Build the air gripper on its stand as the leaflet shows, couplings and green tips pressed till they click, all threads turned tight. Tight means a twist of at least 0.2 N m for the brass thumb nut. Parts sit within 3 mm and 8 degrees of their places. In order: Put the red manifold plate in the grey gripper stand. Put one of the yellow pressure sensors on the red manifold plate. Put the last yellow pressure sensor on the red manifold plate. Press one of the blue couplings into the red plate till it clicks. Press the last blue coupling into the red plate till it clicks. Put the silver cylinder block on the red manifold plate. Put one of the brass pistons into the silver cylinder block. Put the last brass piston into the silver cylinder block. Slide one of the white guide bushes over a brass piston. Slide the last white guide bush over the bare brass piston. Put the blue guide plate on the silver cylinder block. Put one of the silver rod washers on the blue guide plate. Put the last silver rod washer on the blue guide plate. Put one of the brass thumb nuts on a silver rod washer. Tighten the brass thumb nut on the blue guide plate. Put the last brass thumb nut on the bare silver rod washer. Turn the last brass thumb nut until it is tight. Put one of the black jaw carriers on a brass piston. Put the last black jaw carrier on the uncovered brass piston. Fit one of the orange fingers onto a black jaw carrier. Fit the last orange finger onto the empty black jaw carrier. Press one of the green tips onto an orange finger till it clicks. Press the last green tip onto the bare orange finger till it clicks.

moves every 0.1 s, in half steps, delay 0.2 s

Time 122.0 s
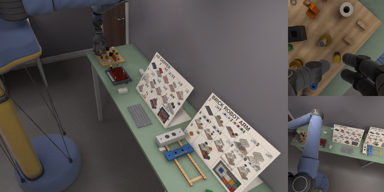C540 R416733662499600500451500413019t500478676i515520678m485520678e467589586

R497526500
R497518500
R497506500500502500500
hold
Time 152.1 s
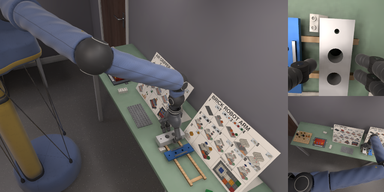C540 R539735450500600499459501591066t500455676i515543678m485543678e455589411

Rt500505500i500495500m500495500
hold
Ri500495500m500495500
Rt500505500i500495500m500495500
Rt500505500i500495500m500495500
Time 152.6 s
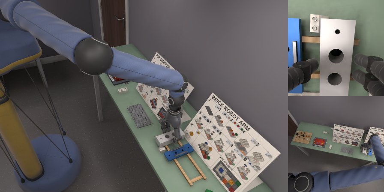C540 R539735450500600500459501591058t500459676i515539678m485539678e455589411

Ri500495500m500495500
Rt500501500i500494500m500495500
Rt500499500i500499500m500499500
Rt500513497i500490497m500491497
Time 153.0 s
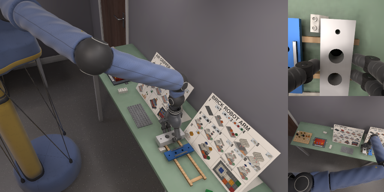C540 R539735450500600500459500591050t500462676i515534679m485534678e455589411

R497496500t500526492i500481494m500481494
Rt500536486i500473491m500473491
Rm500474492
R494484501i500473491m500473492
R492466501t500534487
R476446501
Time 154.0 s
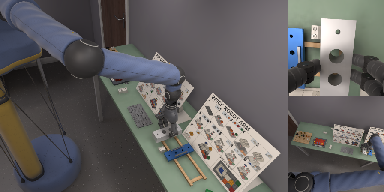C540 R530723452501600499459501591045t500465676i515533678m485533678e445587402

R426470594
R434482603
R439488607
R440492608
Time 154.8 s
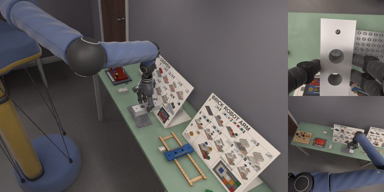C540 R502716494501600499459501591045t500465676i515533678m485533678e453587409

R448492609502514501500e556502567
R449490607500528500500
R447490606500540500500
R445490609502548501500
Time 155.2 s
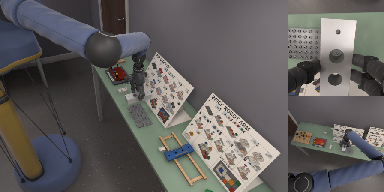C540 R491716518501600499470501595045t500465676i515533678m485533678e465588424

R446488610502552501500e553502588
R448486609502552501500
R446484610503552500500
R445486609500552500500
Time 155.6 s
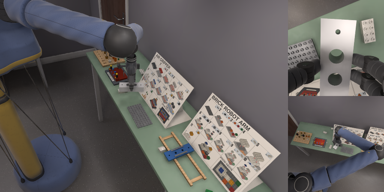C540 R480715542500600499507501600045t500465676i515533678m485533678e477589444

R448484609500552500500e540510608
R448482609502552501500e534506606
R448482609503552500500e528506606
R449482610501552498500e525510614
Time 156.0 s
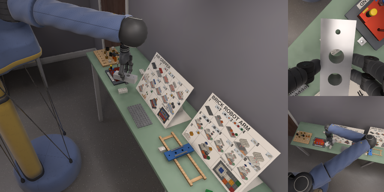C540 R469713566500600499546501589045t500465676i515533678m485533678e486591468

R451482611502552501500e520490623
R458486612502552501500e515478626
R469492611501550498500e509490619
R485504593501542498500e502520585
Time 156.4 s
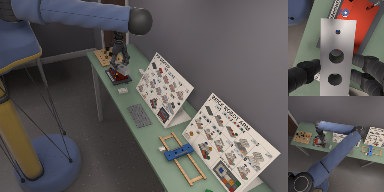C540 R460711591500600499577501564045t500465676i515533678m485533678e492589497

R506516561502530501500e496550540
R515516530503516500500e495552509
R508506506503506500500
hold
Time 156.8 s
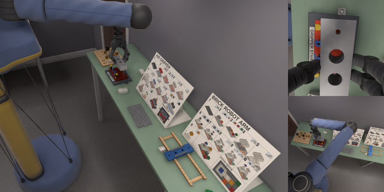C540 R460715606500600499590501544045t500465676i515533678m485533678e491597510

hold
R496492502
R498494503500500497500e498512499
R499496502498500496500e497524500
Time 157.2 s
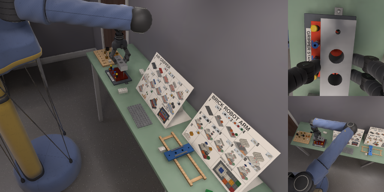C540 R460715606500600500590500543045t500465676i515533678m485533678e491597509

R498498499e496526502
R498498499
R496500499
R496508499e499494507
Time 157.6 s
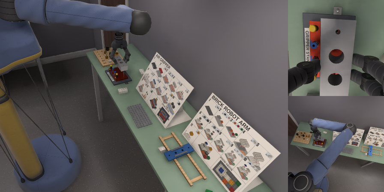C540 R460716606501600499590499543045t500465676i515533678m485533678e491602510

R496508499e499494507
R497500500500500500500e499498504
hold
hold
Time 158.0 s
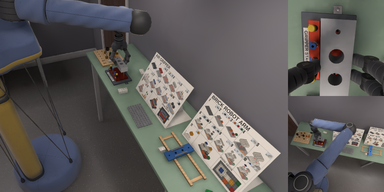C540 R460719606501600498590499543045t500465676i515533678m485533678e491601511

hold
R497512500e499494507
R496532502e499492517
R497542500e498504516
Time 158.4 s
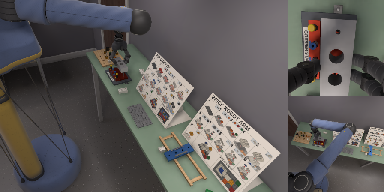C540 R460720606501600498590500543045t500465676i515533678m485533678e491600511

R497544500e497520508
R498536499e496524502
R498522499e497516500
R496506499
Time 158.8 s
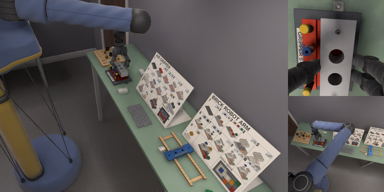C540 R460731606501600498590500543045t500465676i515533678m485533678e490603514

hold
hold
R497498500t500526492i500479494m500479494
Rt500509498i500493498m500493498
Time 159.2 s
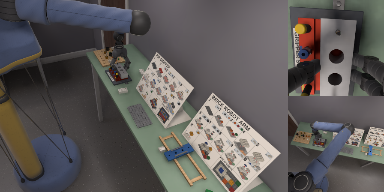C540 R460732606501600499590499543045t500465676i515533678m485533678e490604514

Rt500499500i500501500m500501500
Rt500498500i500502500m500502500
Rt500497500i500503500m500503500
Rt500497500i500504500m500504500
Rt500495500i500505500m500506500
Rm500504500
Rt500498501
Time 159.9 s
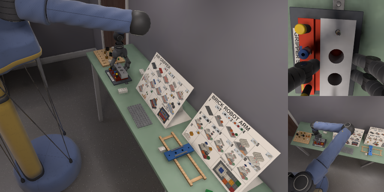C540 R460732606501600499590499543054t500461676i515537678m485537678e490604514

hold
R496492499
R497474500
R497456500
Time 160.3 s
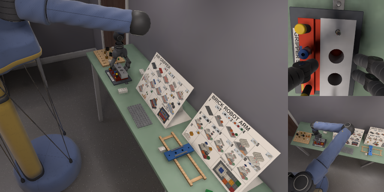C540 R460732606501600499590499543060t500458677i515540678m485540678e490604514

R496466499
hold
hold
hold
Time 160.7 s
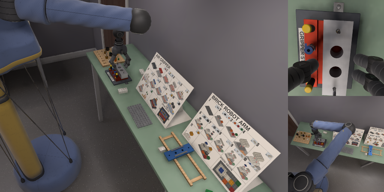C540 R460726606501600499590499543060t500458677i515540678m485540678e491601513

hold
R489484514500496500500t500504500i500496500m500496500
R478470531501490498500t500512500i500488500m500488500
R465468554504480498500t500512500m500488500e497486549
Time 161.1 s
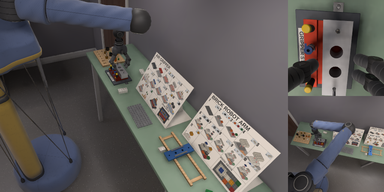C540 R460726607501600499590500544059t500459677i515540678m485540678e491601514

R453474573506474499500t500513500i500488500m500488500
R447478583506470499500t500513500i500488500m500488500
R445482586507470498500t500501500i500499500m500499500
R445486586507472498500t500509497i500493498m500492498e484496582
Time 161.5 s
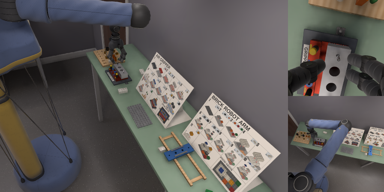C540 R451720622502600503580497560030t500474677i515526678m485526678e490599527

R444490588505472497500t500504500i500497500m500496500
R444494588505478497500
R444498588504484498500i500497501m500497501
R446502585t500506498i500495499m500495499e471508582
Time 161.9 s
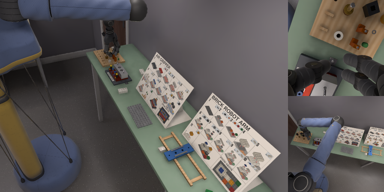C540 R439718642503600507566493575018t500480676i515521678m485520678e485598547

R452506577503498500500t500517493i500487495m500487495
R463512557t500499500i500499500m500499500
R476516534m500503501
R488510516t500490504
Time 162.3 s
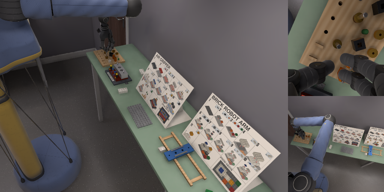C540 R430721658503600508563492577000t500491673i515512675m485512675e479601563

hold
hold
hold
R497506500
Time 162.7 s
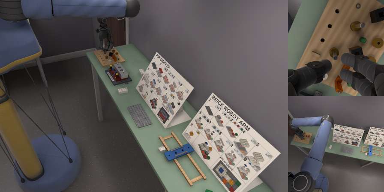C540 R428722660503600509563492577014t500481677i515518678m485518678e478602565

R497514500
R497514500
R497512500
R497520498
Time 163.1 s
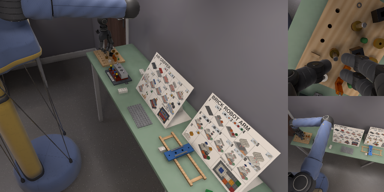C540 R428725660503600508563492577015t500481677i515518678m485518678e477604565

R497526498
R497516500
R497504500e500500500
hold
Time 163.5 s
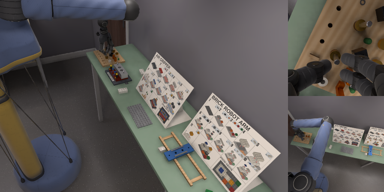C540 R428729660503600509563492577015t500481677i515518678m485518678e477607565

hold
Rt500504500i500497500m500497500
Rt500505500i500496500m500496500
Rt500505500i500496500m500496500
Rt500505500i500496500m500496500
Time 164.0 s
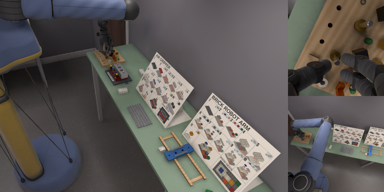C540 R428729660503600509563491577012t500482677i515517678m485517678e477606566

Rt500505500i500496500m500496500
Rt500505500i500495500m500496500
Rt500500499i500501500m500496500
Rt500499499m500496500
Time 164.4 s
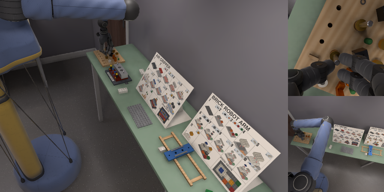C540 R428729660503600509563492577003t500488677i515513678m485512678e477606566

Rt500503499i500497499m500500499
Rt500507498i500494498m500499499
Rt500510497i500492497m500497498
Ri500492497
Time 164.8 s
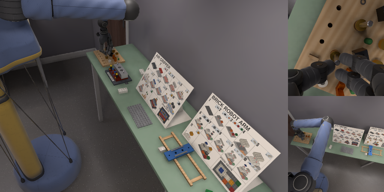C540 R428730660503600509563492577001t500488677i515514678m485509677e477606566

R497494500i500491497
R498480499
R502462491
R515448468
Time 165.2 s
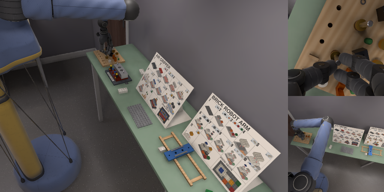C540 R428729660503600509563492577000t500491676i515514679m485507676e477606565

R530440445500498500500e532462436
R545438423e538454416
R552442408e538462400
R555450404e534468392
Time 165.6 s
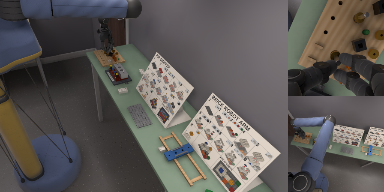C540 R434718651503600509563491577000t500491676i515514679m485506676e483597552

R558454403e529466388
R557466402e522476388
R558478400e518484380
R554504408e511500389
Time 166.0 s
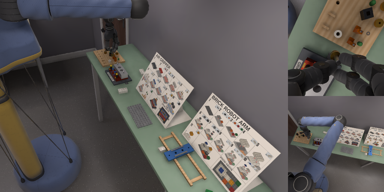C540 R446708630503600510563491577000t500491676i515514679m485506676e490590527

R548528416e504516404
R530544445e500524442
R513544477498502499500
R501528496
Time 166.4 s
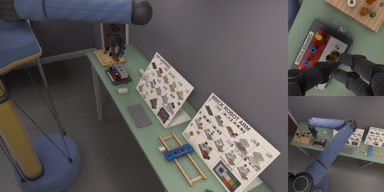C540 R458711611503600509563491577000t500491676i515514679m485506676e492592508

hold
hold
hold
hold
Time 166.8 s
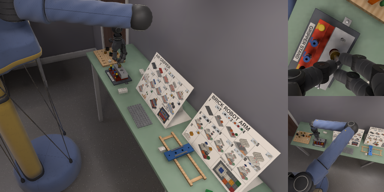C540 R459716609503600508563492577000t500491676i515514679m485506676e492594507

hold
R496502499503498500500
R494504498507498498500
R495504496506500499500
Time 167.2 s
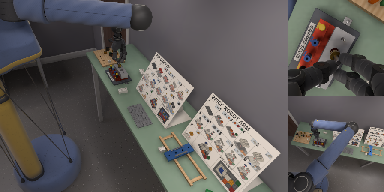C540 R459716609503600509563491577000t500491676i515514679m485506676e492594507

R496506499
R496522499
R497538500
R497538500
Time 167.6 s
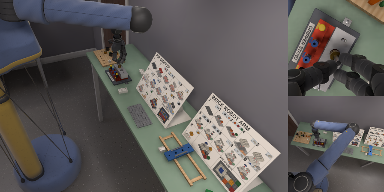C540 R459718609503599512563489577000t500491676i515514679m485506676e491597505

R497528500
R496514499
hold
Rt500506498i500490496
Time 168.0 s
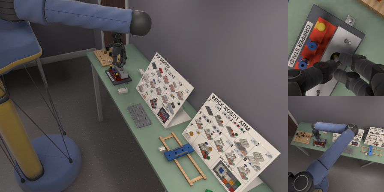C540 R459727609503599511563489577000t500491676i515514679m485506676e491601505

hold
hold
R497484500
R497472500e502482494
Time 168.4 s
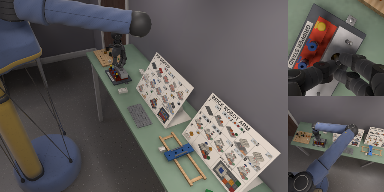C540 R459726609503599512563489577000t500491677i515514679m485506676e491601505

R497466500
R496466502
R497468500
R499472502
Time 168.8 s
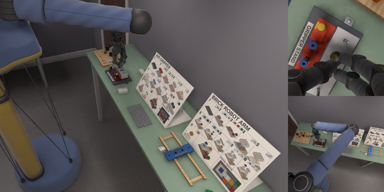C540 R459721609503599512563489577000t500491677i515514679m485506676e491597505

R497482500
hold
hold
hold
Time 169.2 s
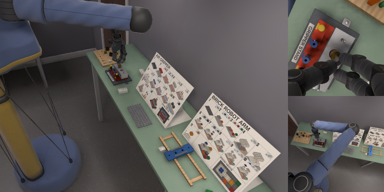C540 R459717609503599512563489577000t500491677i515514679m485506676e491596504

R497498498503500500500
R497500498504500501500
R497500498504500501500
R497502500
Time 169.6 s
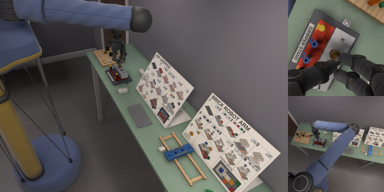C540 R459717609503599513563488577000t500491677i515514679m485506676e491596502

R497518500
R497536500
R497538500e498520503
R497530500e498516503
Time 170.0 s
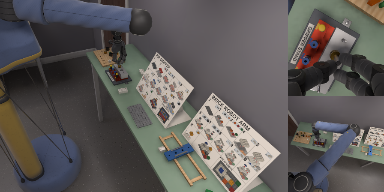C540 R459721608503599514563487577000t500491677i515514679m485506676e491599502

R497514500e498510499
hold
hold
hold
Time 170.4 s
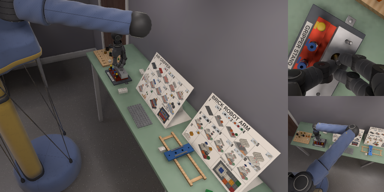C540 R459727609503599514563487577000t500491677i515514679m485506676e491601503

Rt500504498i500492497
Rt500501499i500497499
Rt500499500i500501500m500501500
Rt500498500i500502500m500503500
